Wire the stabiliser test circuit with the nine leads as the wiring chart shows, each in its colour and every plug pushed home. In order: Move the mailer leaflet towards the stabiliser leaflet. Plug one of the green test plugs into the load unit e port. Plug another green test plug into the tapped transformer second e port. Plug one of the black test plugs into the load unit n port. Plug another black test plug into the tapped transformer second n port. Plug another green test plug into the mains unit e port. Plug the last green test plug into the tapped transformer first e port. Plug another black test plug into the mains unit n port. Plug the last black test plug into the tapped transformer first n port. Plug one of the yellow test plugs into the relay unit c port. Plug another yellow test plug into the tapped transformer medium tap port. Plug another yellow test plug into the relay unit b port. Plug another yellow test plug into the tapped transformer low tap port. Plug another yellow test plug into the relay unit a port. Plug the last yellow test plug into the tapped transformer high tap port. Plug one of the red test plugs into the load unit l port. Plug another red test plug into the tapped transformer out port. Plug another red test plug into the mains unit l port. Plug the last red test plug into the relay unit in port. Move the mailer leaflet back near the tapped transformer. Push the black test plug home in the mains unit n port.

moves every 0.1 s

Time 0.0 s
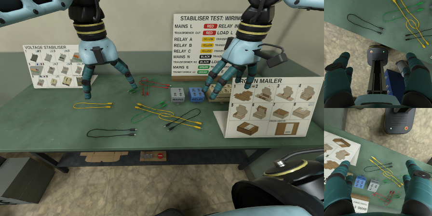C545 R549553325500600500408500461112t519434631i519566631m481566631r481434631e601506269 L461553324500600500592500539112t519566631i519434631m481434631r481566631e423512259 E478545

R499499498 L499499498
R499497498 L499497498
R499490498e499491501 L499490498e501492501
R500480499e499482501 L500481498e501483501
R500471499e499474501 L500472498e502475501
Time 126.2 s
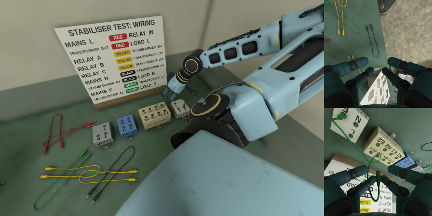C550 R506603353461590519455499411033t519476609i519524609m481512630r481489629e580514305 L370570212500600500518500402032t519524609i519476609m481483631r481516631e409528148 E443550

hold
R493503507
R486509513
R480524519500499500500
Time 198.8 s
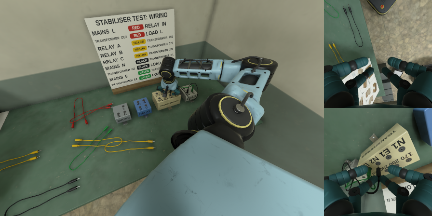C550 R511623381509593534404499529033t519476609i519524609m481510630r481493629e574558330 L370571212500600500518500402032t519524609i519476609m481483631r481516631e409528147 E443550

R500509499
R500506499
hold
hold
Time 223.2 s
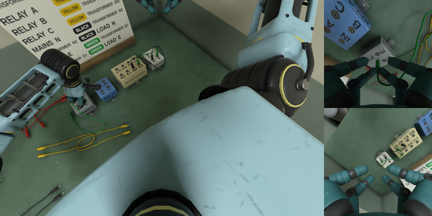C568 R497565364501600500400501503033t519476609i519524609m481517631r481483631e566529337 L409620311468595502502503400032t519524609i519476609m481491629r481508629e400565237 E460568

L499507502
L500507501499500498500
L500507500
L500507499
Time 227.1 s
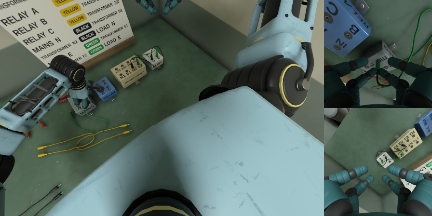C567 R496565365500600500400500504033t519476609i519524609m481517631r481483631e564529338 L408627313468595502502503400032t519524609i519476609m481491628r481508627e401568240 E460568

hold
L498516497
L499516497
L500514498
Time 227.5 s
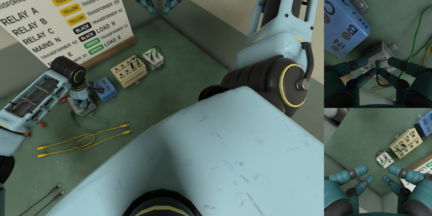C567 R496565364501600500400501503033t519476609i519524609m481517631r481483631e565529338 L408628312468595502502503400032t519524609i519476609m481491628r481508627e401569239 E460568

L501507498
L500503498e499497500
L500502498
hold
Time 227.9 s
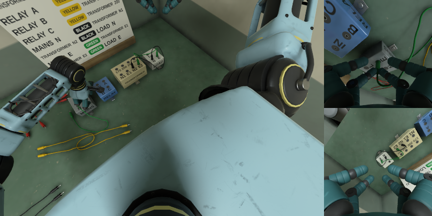C568 R497565364501600500400501503033t519476609i519524609m481517631r481483631e565529338 L409628312469595502502502400032t519524609i519476609m481491628r481508628e402568239 E460568

L500503498
hold
hold
hold
Lm500499499r500502499
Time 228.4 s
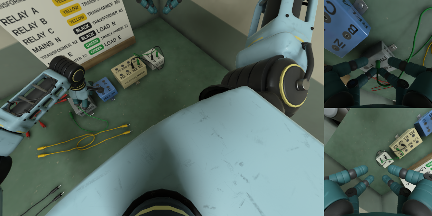C568 R497565364501600500400501503033t519476609i519524609m481517631r481483631e566529337 L409628311470595501502502400032t519524609i519476609m481490628r481508628e402568238 E460568

Lm500492498r500507498
Lm500493498r500507498
Lm500493498r500507498
Lm500493500r500509500
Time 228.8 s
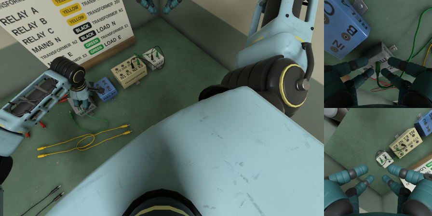C568 R497565364501600500400501503033t519476609i519524609m481517631r481483631e566529337 L409629311470595501502502400032t519524609i519476609m481483626r481515626e402568238 E460568

Lm500498503r500504503
Lm500502503r500499503
hold
Lm500502502r500498502
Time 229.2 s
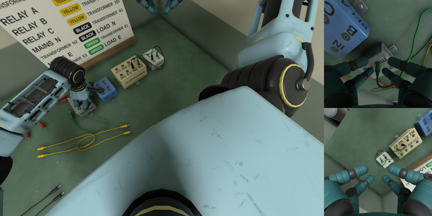C568 R497565364501600500400501503033t519476609i519524609m481517631r481483631e566529337 L409629311470596501502502400032t519524609i519476609m481484629r481516629e402568238 E460568

Lm500500502r500500503
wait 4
L499500498
hold
hold
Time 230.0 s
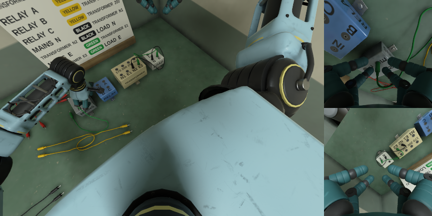C568 R497565364501600500400501503033t519476609i519524609m481517631r481483631e566529337 L409629311470596501502502400032t519524609i519476609m481483631r481517631e402568238 E460568

hold
L499481497500505499500
L498463493500512498500
L497454486500525497500
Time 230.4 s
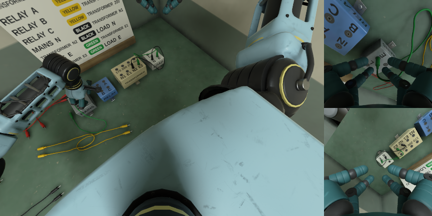C568 R497565364501600500400501503033t519476609i519524609m481517631r481483631e566529337 L409623310472596504495502400032t519524609i519476609m481483631r481517631e400566236 E460568

L495459478499536495500
L492471474498544494500
L491484472496548494500
L490492473495549494500
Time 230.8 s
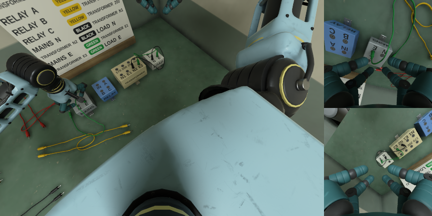C568 R497565364501600500400501503033t519476609i519524609m481517631r481483631e566529337 L407614304480597512457502410032t519524609i519476609m481483631r481517631e392562226 E460568

L489497474494550494500
L489498475494550495500e488491472
L488498477494550496500
L488498478493550497500
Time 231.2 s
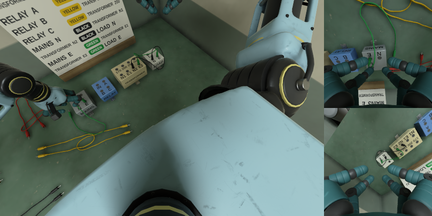C568 R497565364501600500400501503033t519476609i519524609m481517631r481483631e566529337 L404613296493599513413501451032t519524609i519476609m481483631r481517631e388559215 E460568

L488499479492550497500
L488499479492550499500
L487500479492549500500
L487508478493548501500
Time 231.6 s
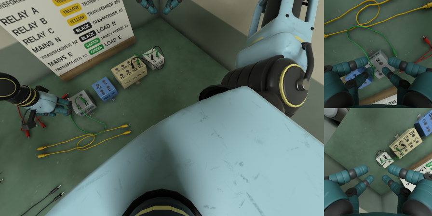C568 R497565364501600500400501503033t519476609i519524609m481517631r481483631e566529337 L401613290500600507400500497032t519524609i519476609m481483631r481517631e386557211 E460568

L488520477494544501500
L491541481495533501500
L494558486497522501500e503516498
L497563492498512501500
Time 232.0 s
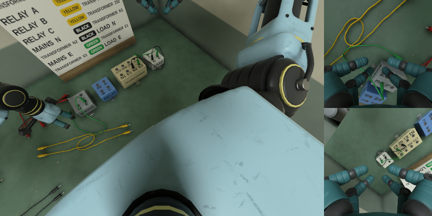C568 R497565364501600500400501503033t519476609i519524609m481517631r481483631e566529337 L397626284501600501408500538032t519524609i519476609m481483631r481517631e386560208 E460568

L499556495
L500538497
hold
hold
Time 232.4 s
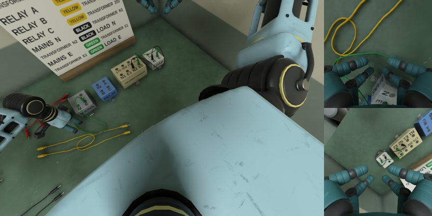C568 R497565364501600500400501503033t519476609i519524609m481517631r481483631e566529337 L397638283500600500409500541032t519524609i519476609m481483631r481517631e388564209 E460568

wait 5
L500499500
hold
hold
hold
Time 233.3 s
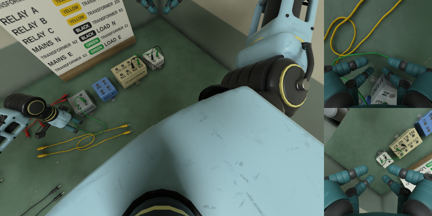C568 R497565364501600500400501503033t519476609i519524609m481517631r481483631e566529337 L397638284500600500409500541032t519524609i519476609m481483631r481517631e388565209 E460568

Lm500508500r500493500
Lm500512498r500488498
hold
hold
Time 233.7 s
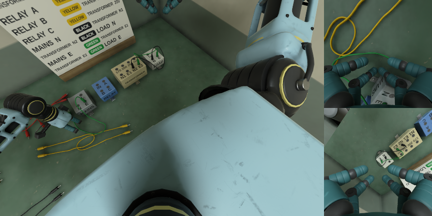C568 R497565364501600500400501503033t519476609i519524609m481517631r481483631e566529337 L397638284500600500409500541032t519524609i519476609m481493630r481507630e388565209 E460568

hold
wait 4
L502506498
L502512498
L502514498
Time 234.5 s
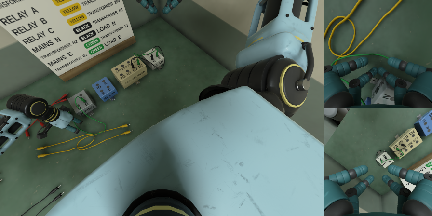C568 R497565364501600500400501503033t519476609i519524609m481517631r481483631e566529337 L397640284500600500409500541032t519524609i519476609m481493630r481507630e388565210 E460568

L501512499
L501508498
L501505498
hold
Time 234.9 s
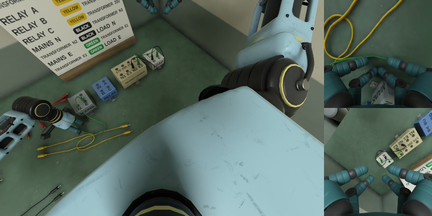C568 R497565364501600500400501503033t519476609i519524609m481517631r481483631e566529337 L397643283500600500409500541032t519524609i519476609m481493630r481507630e389567210 E460568

L500501499
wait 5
L500500499
L500501499
L500501498
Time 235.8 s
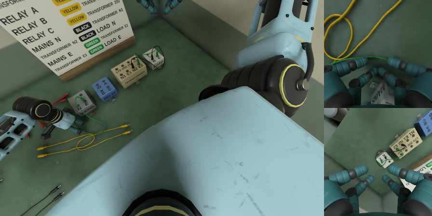C568 R497565364501600500400501503033t519476609i519524609m481517631r481483631e566529337 L397643283500600500409500541032t519524609i519476609m481493630r481507630e389567210 E460568

L498500495
L494500490r500498499
L489500484
L485500479
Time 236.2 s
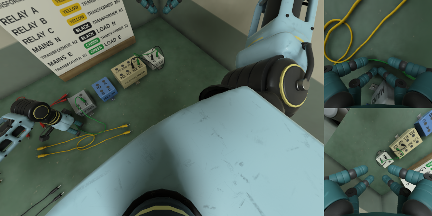C568 R497565364501600500400501503033t519476609i519524609m481517631r481483631e566529337 L396644281500600500409500541032t519524609i519476609m481493630r481507630e388567208 E460568

L482500475
L480501473
L480501472
L481501474
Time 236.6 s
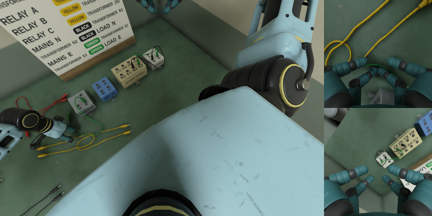C568 R497565364501600500400501503033t519476609i519524609m481517631r481483631e566529337 L390644274500600501409500541032t519524609i519476609m481493630r481506630e387565200 E460568

L483501477
L486501482
L491501488
hold
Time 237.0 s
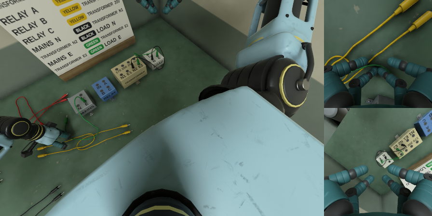C568 R497565364501600500400501503033t519476609i519524609m481517631r481483631e566529337 L385644268500600501409500541032t519524609i519476609m481493630r481506630e387564195 E460568

hold
hold
hold
hold
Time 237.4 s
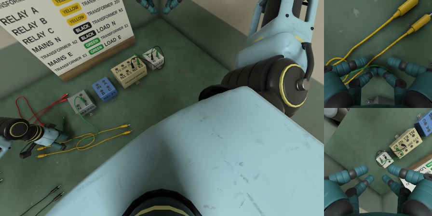C568 R497565364501600500400501503033t519476609i519524609m481517631r481483631e566529337 L385644267500600500409500541032t519524609i519476609m481493630r481506630e386564194 E460568

L504495503
L508487508499500500500
L508475509
L506468505
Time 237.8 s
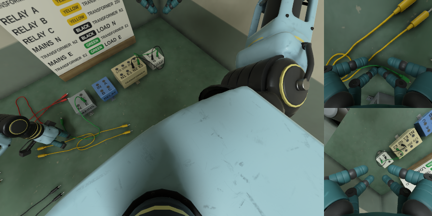C568 R497565364501600500400501503033t519476609i519524609m481517631r481483631e566529337 L386641269500600500409500541032t519524609i519476609m481493630r481507630e387563196 E460568

L503473502
L501483500
hold
hold
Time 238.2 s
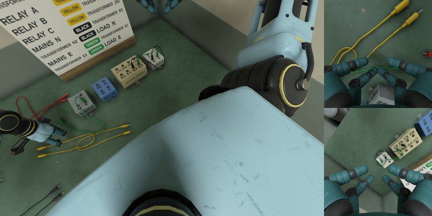C568 R497565364501600500400501503033t519476609i519524609m481517631r481483631e566529337 L387634270500600500409500541032t519524609i519476609m481493630r481507630e386561195 E460568

hold
hold
Lm500490501r500510501
hold
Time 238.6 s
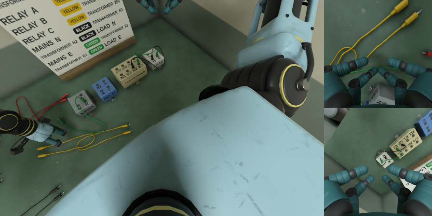C568 R497565364501600500400501503033t519476609i519524609m481517631r481483631e566529337 L387634270500600500409500541032t519524609i519476609m481490630r481510630e386561195 E460568

hold
hold
hold
hold
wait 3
